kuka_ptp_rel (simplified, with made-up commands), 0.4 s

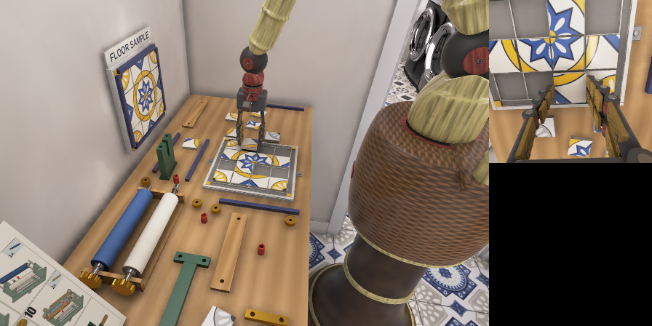R joints 6 28 36 93 0 23 75, 552 -54 58, -1 0 -100, 99 16 -1, 54. Torso joints 366. Base. Camera 283 793 646, 25 -75 -62, -94 -34 3

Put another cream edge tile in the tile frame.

PTP_REL {A1 0.20, A2 1.19, A3 0.78, A4 -0.52, A5 0.13, A6 -1.90, A7 -0.32}
GRIP(64.1)
